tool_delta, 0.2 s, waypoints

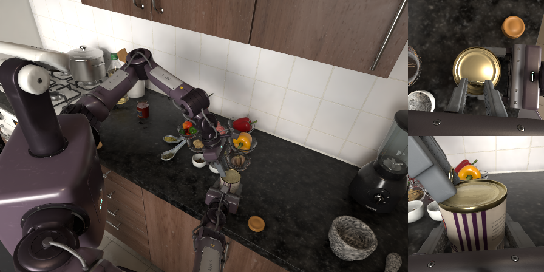R 142 738 676, 34 18 92, 94 0 -35, 72. L 114 671 678, 40 91 -14, -33 0 -94, 23. Camera 792, 4 61 79, 100 -6 0

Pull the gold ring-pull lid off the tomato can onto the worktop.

R500500500500500500490 L502500498500502501498
